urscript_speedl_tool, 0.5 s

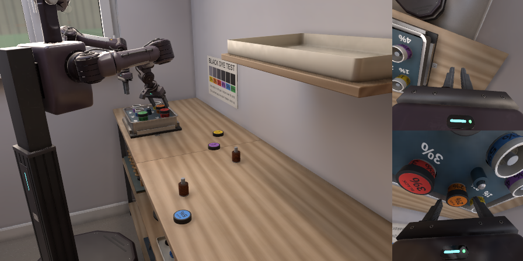R -224 477 1796, 22 87 45, -90 0 44, 75. L -446 440 1998, 0 100 0, -55 0 84, 15. Base. Camera 587, -2 33 94, 100 6 0

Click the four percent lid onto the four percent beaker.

speedl(in_tool([0.024, -0.109, -0.079, -0.03, 0.09, -0.06]), a=5) # right
rq_move(80) # right
speedl(in_tool([0.000, 0.000, 0.000, 0.00, 0.00, 0.00]), a=5) # left
rq_move(220) # left
set_base([0.000, 0.000, 0.000])
